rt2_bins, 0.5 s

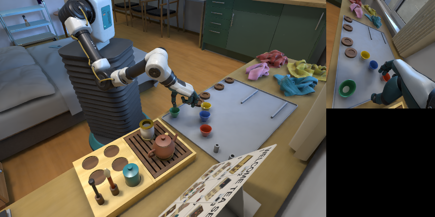R 602 -313 129, 1 1 -100, 93 35 2, 61, tips 15 8 125, 23 85 125, 6 85 125, -10 40 66, -22 39 60. Base. Camera 735 -941 631, -27 73 -63, 95 31 -4

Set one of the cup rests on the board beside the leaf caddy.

0 153 220 104 128 129 164 91 128 128 128 128 128 128 128 128 128 128 128 128 128 128 128 128 128 128
